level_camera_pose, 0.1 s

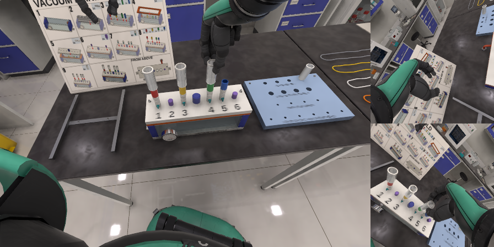R 50 202 291, 0 100 2, -26 -2 96, 16, tips 15 31 124, 24 63 125, 6 61 125, -10 42 58, -22 41 52. L -210 146 434, 0 100 0, -60 0 -80, 36, tips 15 -21 124, 24 -72 125, 7 -73 125, -10 -40 66, -22 -39 59. Base. Head 17 46. Camera 1232, -4 83 56, 100 5 0
R512550323500600502474498596016t500500500i500500500m500500500r500500500l500500500 L447536358500600500440500420036t500500500i500500500m500500500r500500500l500500500 B500500500 E500500

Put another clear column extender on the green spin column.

R512551323500600502474498596014
